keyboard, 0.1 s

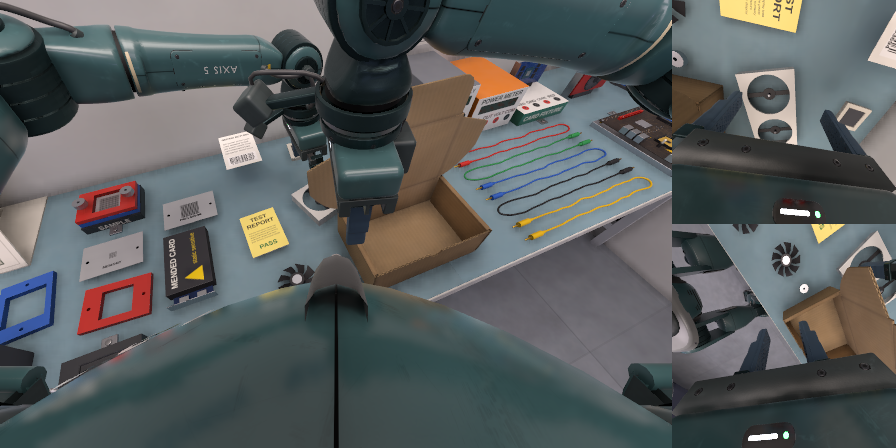R 19 253 192, -1 100 0, -11 0 99, 42. L -58 389 417, -1 100 1, -39 -1 92, 110. Base. Head 0 54. Camera 477, 0 81 58, 100 0 0

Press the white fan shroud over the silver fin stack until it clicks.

L> d15 f7 w4 q5
